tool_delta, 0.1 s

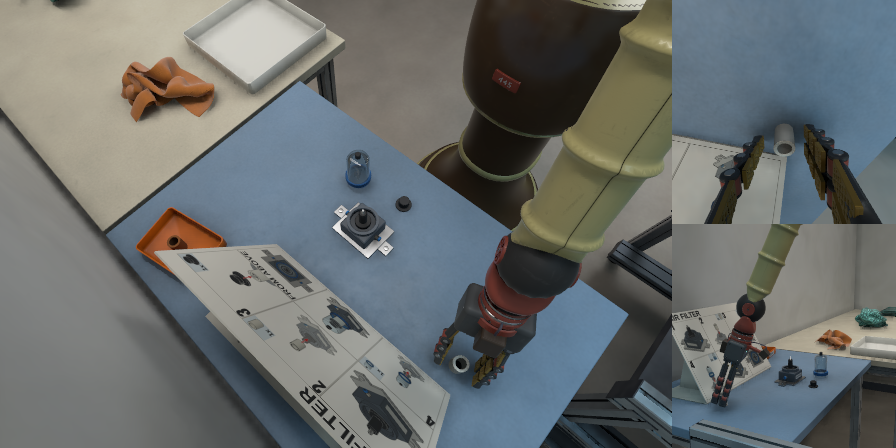R 163 683 59, -13 94 -30, 92 0 -39, 54. Base. Camera 717, -6 90 42, 100 6 0

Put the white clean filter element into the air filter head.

R500500500500500499460 B500500500
